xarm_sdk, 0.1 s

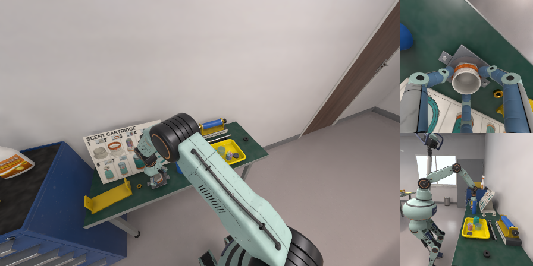R 522 201 39, 0 0 -100, 0 100 0, 53, tips 0 -35 146, 30 17 146, -30 17 146. Base. Camera 46 170 776, 64 -35 -68, -48 -88 0
arm.set_servo_cartesian([522.0, 201.4, 38.6, -179.9, 0.1, 179.9])
arm.set_gripper_position(316)
arm.move_thumb(0.0, -34.7, 146.1)
arm.move_index(29.7, 17.1, 145.8)
arm.move_middle(-29.8, 16.9, 146.3)
base.move(0.0, 0.0, 0.0)

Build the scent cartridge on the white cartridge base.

arm.set_servo_cartesian([522.0, 201.4, 34.0, -179.9, 0.1, 179.9])
arm.set_gripper_position(228)
arm.move_thumb(0.0, -22.7, 142.5)
arm.move_index(14.8, 7.9, 140.4)
arm.move_middle(-14.5, 6.4, 140.3)
base.move(-0.2, 0.1, 0.0)
